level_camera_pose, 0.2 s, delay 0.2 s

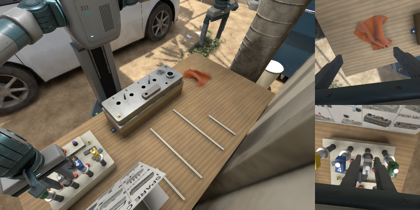R -301 543 100, 0 100 -1, -74 0 -67, 32. L 314 442 828, 0 100 0, -83 0 -56, 128. Base. Camera 1482, 1 79 61, 100 -1 0
R425636275500600499426500433032 L579610457500600500417500444128 B500500500

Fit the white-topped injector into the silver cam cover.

R425637275500600499426500433032 L579611457500600500417500444128
